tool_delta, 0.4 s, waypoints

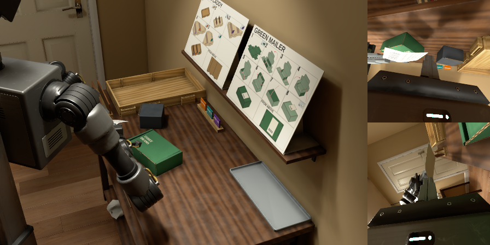R -309 1040 1549, -29 7 95, -6 99 -9, 0. L -359 1043 1673, 67 74 -2, 3 0 100, 0. Base. Camera 1969, 0 55 84, 100 0 0

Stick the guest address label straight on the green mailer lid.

R500500499 L500500500500500500501 B524497371
